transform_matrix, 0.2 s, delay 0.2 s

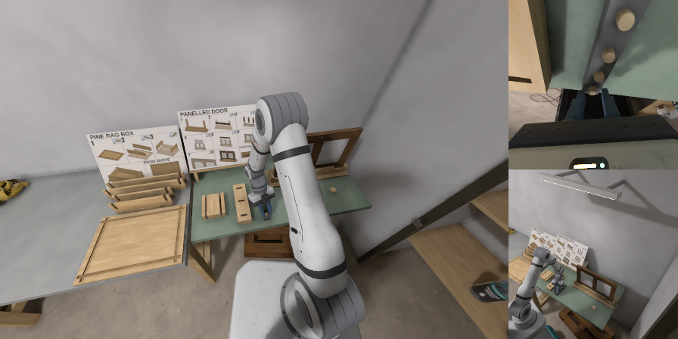R 399 119 43, -40 -28 -87, 57 -83 0, 28. Base. Camera 3 155 766, 68 4 -73, 6 -100 0
matrix: 0.720 0.565 -0.402 0.399 0.493 -0.825 -0.276 0.119 -0.488 0.000 -0.873 0.043; gripper: 0.028
base: 0.000 0.000 0.000

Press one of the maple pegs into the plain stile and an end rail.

matrix: 0.721 0.565 -0.401 0.399 0.494 -0.825 -0.275 0.119 -0.487 0.000 -0.874 0.042; gripper: 0.000
